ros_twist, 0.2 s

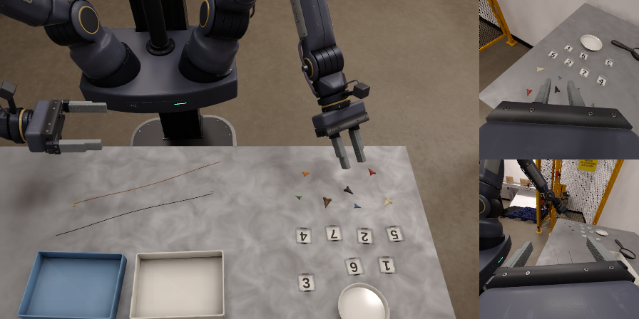R 452 -70 199, -7 99 -16, 97 10 22, 110. L 503 463 94, 74 27 -61, 40 -91 8, 33. Camera 962 179 817, -55 4 -83, 7 100 0

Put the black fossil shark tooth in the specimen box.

right_twist: {linear: {x: 0.000, y: 0.000, z: 0.000}, angular: {x: 0.00, y: 0.00, z: 0.00}}
right_gripper: {position: 0.110}
left_twist: {linear: {x: 0.034, y: 0.002, z: -0.062}, angular: {x: -0.03, y: 0.24, z: 0.30}}
left_gripper: {position: 0.033}
